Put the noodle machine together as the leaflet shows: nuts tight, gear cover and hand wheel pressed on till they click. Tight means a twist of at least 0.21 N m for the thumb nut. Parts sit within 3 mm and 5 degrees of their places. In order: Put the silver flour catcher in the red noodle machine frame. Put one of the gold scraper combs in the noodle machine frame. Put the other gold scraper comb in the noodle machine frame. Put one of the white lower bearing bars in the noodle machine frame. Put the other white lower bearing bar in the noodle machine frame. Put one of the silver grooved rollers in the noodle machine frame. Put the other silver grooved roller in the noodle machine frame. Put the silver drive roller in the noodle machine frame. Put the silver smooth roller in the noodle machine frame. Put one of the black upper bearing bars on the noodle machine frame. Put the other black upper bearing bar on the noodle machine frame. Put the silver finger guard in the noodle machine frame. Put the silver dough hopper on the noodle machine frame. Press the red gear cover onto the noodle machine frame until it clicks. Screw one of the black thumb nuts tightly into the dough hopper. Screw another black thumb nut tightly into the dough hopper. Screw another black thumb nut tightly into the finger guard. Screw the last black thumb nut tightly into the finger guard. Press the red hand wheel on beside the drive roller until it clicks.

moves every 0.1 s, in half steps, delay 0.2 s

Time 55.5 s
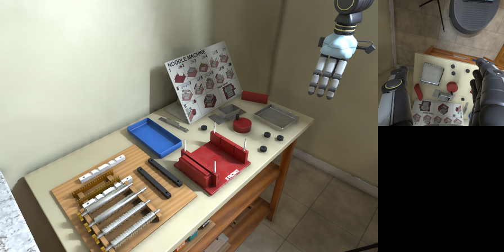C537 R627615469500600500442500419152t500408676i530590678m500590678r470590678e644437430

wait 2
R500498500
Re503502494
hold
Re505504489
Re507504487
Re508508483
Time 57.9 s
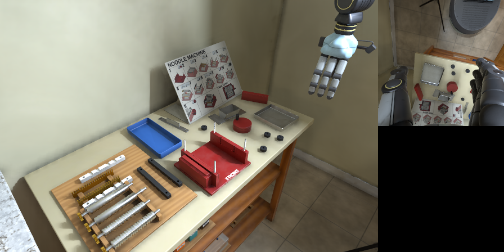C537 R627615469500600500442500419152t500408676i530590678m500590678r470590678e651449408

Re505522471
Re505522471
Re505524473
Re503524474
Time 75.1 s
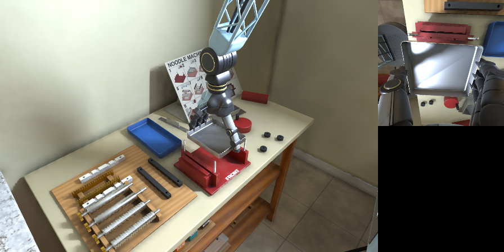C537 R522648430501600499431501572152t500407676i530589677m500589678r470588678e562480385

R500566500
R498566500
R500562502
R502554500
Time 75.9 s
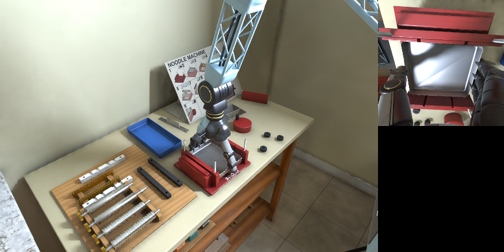C537 R522672430502600500431501572152t500407676i530589677m500589678r470588678e551496395

hold
R500500500
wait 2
R500502500t500507503i500495502m500496502r500496502
Rt500499500i500500501m500500501r500500501
Ri500501500m500501500r500501500
hold
Rt500501500i500501500m500501500r500501500
R500498500t500500499i500501500
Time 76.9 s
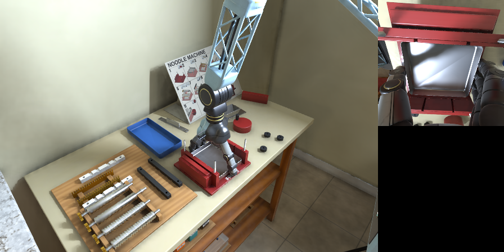C537 R522673430501600500431501572152t500405675i530590677m500590678r470590678e551497396

R500492500t500496497i500505498m500505498r500505498
R500480500t500492495i500508496m500508496r500508496
R500456500t500489494i500510494m500510494r500510494
R500434500t500491495i500509494m500509494r500509494
R502418500t500495497
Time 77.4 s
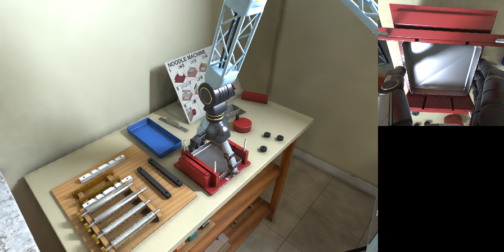C537 R522670430501600500431501572152t500401672i530596675m500596675r470596675e553494394

R502412502
R500414502
R500426500
R500450500
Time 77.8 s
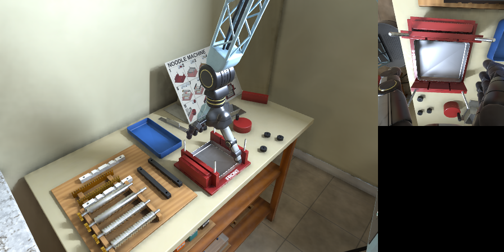C537 R522653430501600501431500572152t500394668i530603670m500603670r470603670e561481386

R500472500
Rt500501500
R500496500
hold
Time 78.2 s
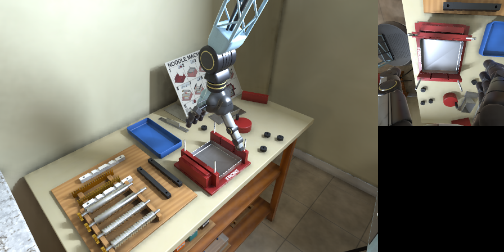C537 R522643430501600500431501572152t500394668i530603670m500604670r470603670e565477383

hold
R500496500i500499501m500498502r500497502
R500490500t500503503i500496504m500494504r500494504
R498476500t500507505i500492506m500491506r500491506
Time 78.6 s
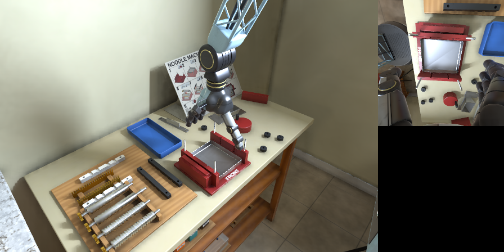C537 R522643430501600500431501572152t500395668i530603670m500604670r470603670e565477383

R492466499t500510506i500489506m500489506r500489506
R477464494t500512506i500488505m500488504r500488504
R459472488t500512504i500488503m500488502r500488502
R434490481502500502500i500490502m500490501r500490501e473510475
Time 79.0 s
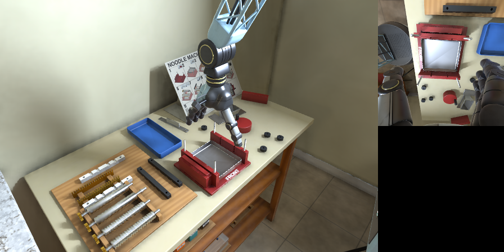C537 R520637430501600500431501572152t500401672i530595676m500594676r470593677e567474380

R415510475t500504501i500491500m500491500r500491500e455526477
R402522470502498502500t500499500i500491500m500491500r500490500e444536480
R396530471502498504500t500499500i500490500m500490500r500490500e440544482
R394532471t500504500i500490500m500490500r500489500
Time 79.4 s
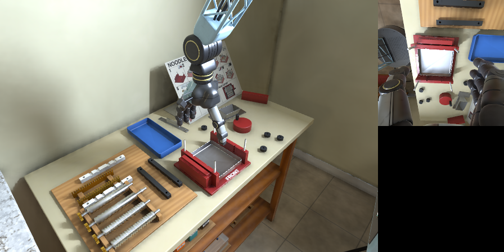C537 R508636427500600501431499572147t500411676i530583678m500581678r470581678e562477376

R394532469502500504500t500508500i500489500m500489500r500489500
R392530469502500504500t500511500i500489500m500489500r500489500
R394530469502498504500t500511500i500489500m500488500r500489500
R394530471503498506500t500511500i500489500m500489500r500489500
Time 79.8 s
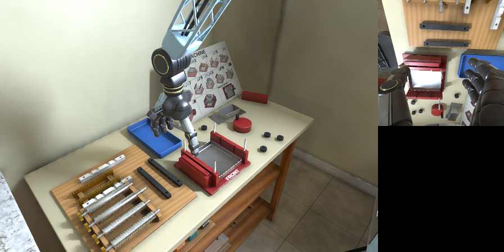C537 R483643420499600503430498572128t500415676i530568678m500567678r470566678e545490371

R394532471t500511500i500489500m500488500r500488500
R394532469503500506500t500512500i500488500m500489500r500488500
R394532469t500512500i500488500m500488500r500488500
R394530471503500506500t500513500i500488500m500488500r500489500
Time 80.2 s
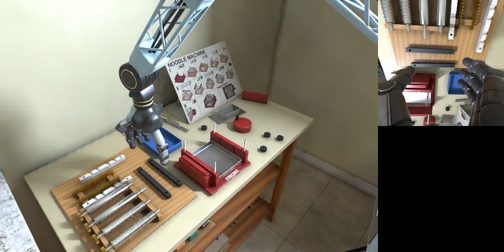C537 R460650414497600504430496571101t500428676i530555678m500553678r470552678e534503367

R394530471t500513500i500488500m500488500r500489500
R394530471502498504500t500513500i500488500m500488500r500488500
R397530473505498506500t500512500i500488500m500488500r500488500
R407528476t500510500i500488500m500488500r500488500
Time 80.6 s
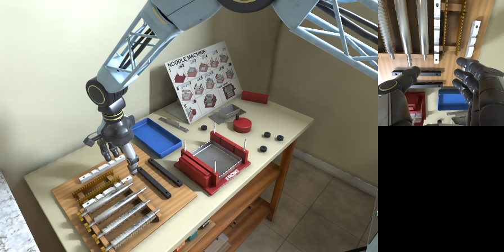C537 R440656408496600505430493571077t500440676i530542678m500541678r470540678e526516364

R423522480t500511500i500488500m500489500r500488500
R446516486t500511500i500489500m500489500r500488500
R467510491500500504500t500512500i500489500m500495500r500495500
R484504498t500512500i500495500m500495500r500495500
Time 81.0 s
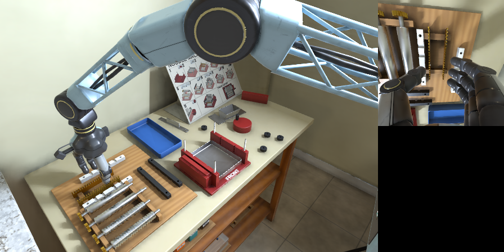C537 R419662402494600507429491570047t500455676i530526678m500525678r470524678e517537361

R496500500t500513500i500495500m500496500
Rt500513500
Rt500513500
Rt500503499i500498500m500498500r500498500
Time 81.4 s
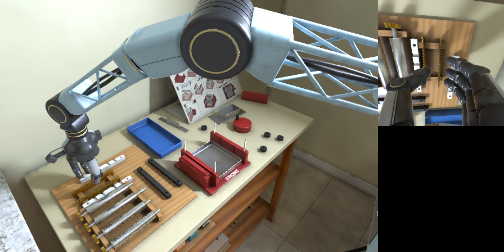C537 R415663401493600507430490570027t500468676i530518678m500519678r470518678e516538361

Rt500509496i500495498m500495498r500495498
R500500500t500503500i500501500m500499500r500499500
Rt500503500i500499500m500499500r500499500
Rt500506498i500498499m500497499r500497499
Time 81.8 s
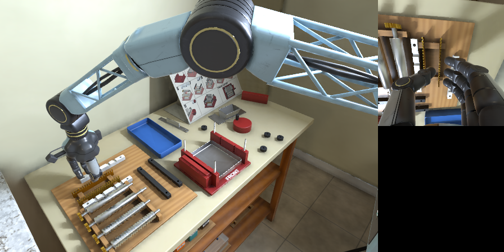C537 R415663401493599507430490570014t500478675i530515677m500515677r470515677e516538361

Rt500500501i500501500m500502500r500502500
Rt500500501i500501500m500501500r500501500
R500506500t500499502i500503501m500503501r500503501
R500514500
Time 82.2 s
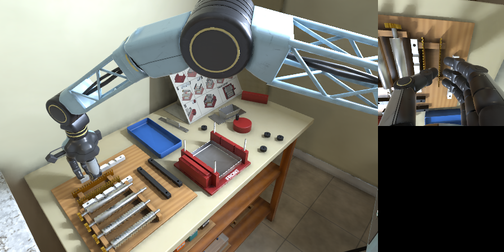C537 R415663401493599507430490570010t500481675i530515677m500515677r470515677e516538361

R500526498
R500532498
R500530500
R500524500
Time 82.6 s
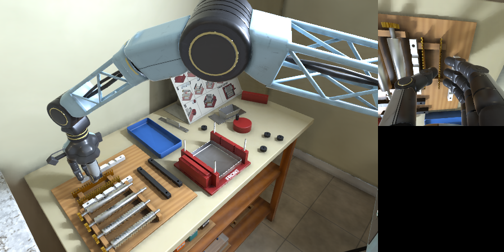C537 R415667401493600507430490570013t500480676i530517678m500516678r470516678e515542362

R500512500
R500504500
hold
hold
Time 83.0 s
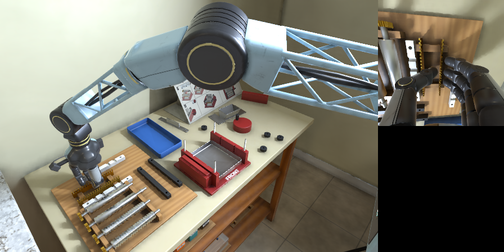C537 R415671401493599507430490570013t500481676i530517678m500517678r470516678e515544362

Rt500504500i500497500m500497500r500497500
R502500500t500506500i500495500m500496500r500495500
Rm500495500
R500498500t500506500i500495500m500495500r500495500
Rt500506500i500495500m500495500r500495500
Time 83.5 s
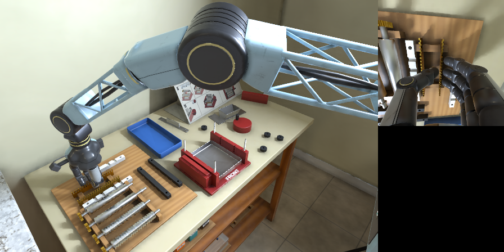C537 R415671401493599507430490570005t500485676i530513678m500513678r470513678e515544362

Ri500495500m500495500r500495500
Rt500505498i500498499m500498499r500498499
Rt500512494i500495497m500495497r500495497
Rt500520489i500491495m500491495r500491495
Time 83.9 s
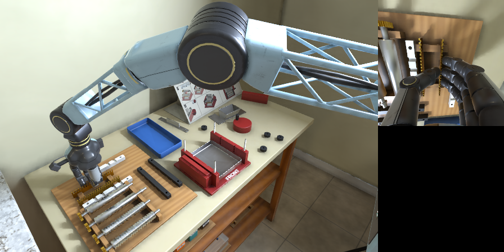C537 R415671401493599507430490570000t500487677i530510679m500510679r470510679e515544362

Rt500521489i500490495m500490495r500489495
R500496500i500489496m500489496
R500492500
R500482500
R500472500
